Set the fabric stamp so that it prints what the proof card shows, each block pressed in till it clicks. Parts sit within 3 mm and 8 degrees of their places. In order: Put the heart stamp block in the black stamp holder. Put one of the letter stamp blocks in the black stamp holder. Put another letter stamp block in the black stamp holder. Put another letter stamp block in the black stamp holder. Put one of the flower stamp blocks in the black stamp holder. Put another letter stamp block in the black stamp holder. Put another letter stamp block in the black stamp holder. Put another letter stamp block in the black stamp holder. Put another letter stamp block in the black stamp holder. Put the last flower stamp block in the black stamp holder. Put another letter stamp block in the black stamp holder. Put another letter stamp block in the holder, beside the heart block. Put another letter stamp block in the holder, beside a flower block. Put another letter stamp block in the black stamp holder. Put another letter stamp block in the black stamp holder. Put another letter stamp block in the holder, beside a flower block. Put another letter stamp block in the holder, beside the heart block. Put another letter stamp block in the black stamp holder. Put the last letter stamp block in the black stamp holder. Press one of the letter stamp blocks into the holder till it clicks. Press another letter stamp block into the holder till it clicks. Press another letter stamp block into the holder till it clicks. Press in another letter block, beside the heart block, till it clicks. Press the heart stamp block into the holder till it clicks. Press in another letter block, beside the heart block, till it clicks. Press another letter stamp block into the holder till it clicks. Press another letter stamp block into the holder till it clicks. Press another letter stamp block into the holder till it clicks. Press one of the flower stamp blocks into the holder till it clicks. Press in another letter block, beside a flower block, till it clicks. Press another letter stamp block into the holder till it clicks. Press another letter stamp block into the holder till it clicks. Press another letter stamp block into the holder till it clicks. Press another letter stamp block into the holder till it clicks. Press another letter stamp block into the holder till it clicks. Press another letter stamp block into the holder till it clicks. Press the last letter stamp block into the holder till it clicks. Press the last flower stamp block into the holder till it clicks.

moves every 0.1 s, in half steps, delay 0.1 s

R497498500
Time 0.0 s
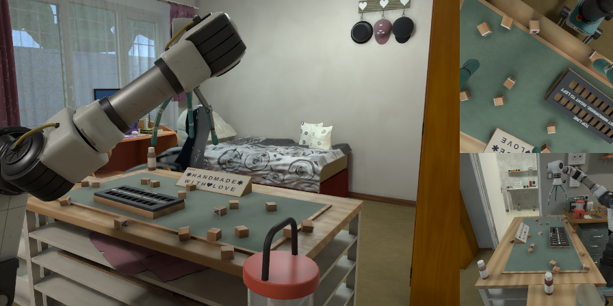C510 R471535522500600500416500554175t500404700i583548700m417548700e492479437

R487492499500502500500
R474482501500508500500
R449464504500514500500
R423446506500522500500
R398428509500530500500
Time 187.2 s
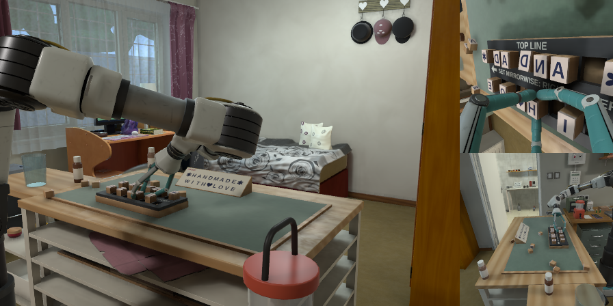C510 R431583553442571539523560423019t500494700i506504700m470518702e501520441

Rt500498499
Ri499498499m495503500
Rt500500499m496502500
Rt500502499m498501500
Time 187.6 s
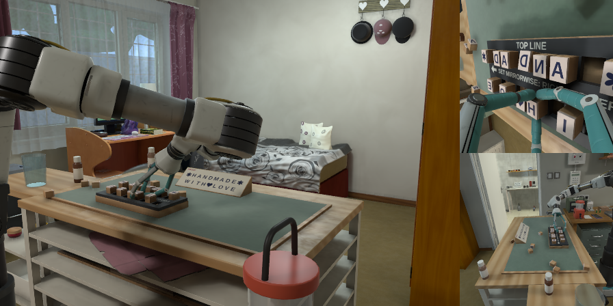C510 R431583553442571539522560423024t500492700i506502700m465520702e501520441

Rt500502500i499501499
Ri499501500m500500499
Rm498501499
Ri499501501
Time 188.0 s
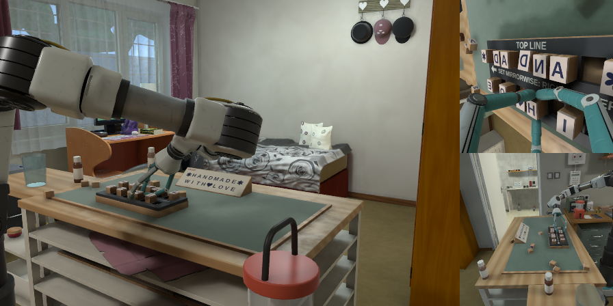C510 R431583553442571539522560423024t500493699i506503699m463521702e501520441

Rm499500499
Rt500502500i498501500
hold
Rt500503500
Rt500503499i498501499
R497496500
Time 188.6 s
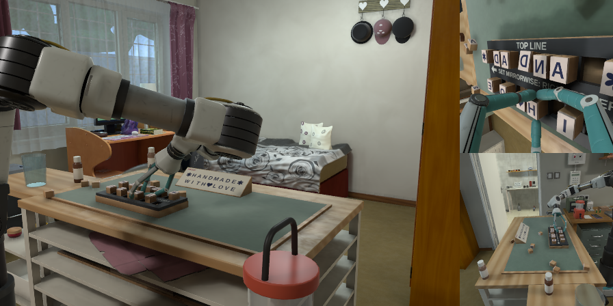C510 R431583553442571539522560423025t500494700i506503700m462521701e501520441

R498484501
R500464503e506480498
R502434499t500499500i500499500
R505408489m500501499
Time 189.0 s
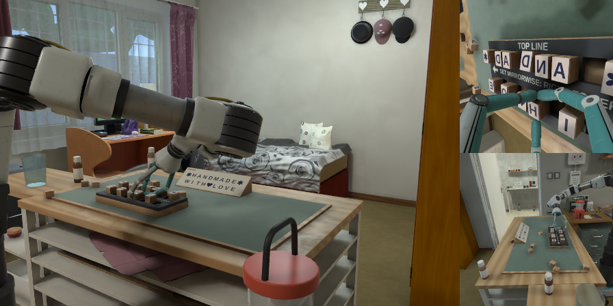C510 R432582553442571539522560423024t500495699i505505700m462521701e502519441

R516396461m499501499
R530396429
R547412397
R558430378
